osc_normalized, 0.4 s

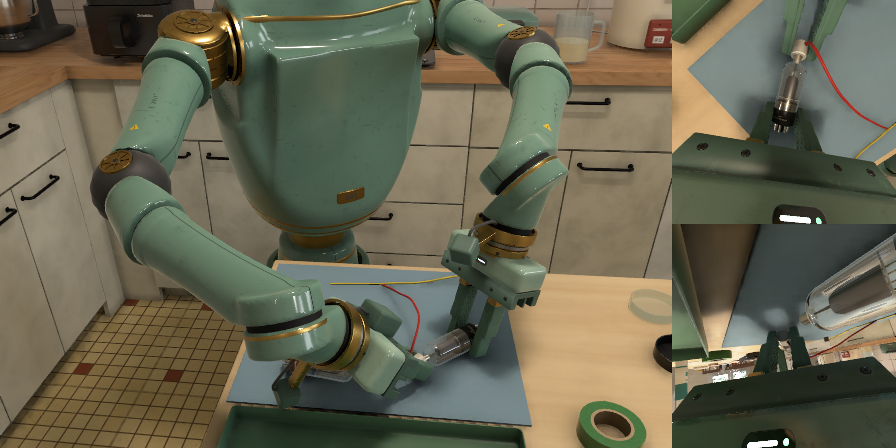R 608 -177 17, -5 76 -65, -100 -7 0, 17. L 602 -92 15, 2 -28 -96, -100 -7 0, 29. Camera 1011 -487 484, -77 41 -49, 48 88 -2

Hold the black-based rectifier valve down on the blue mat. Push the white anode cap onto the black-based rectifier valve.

[-0.005, -0.002, 0.012, 0.000, 0.000, 0.000, 0.71, 0.000, 0.000, 0.000, 0.000, 0.000, 0.000, 0.98]
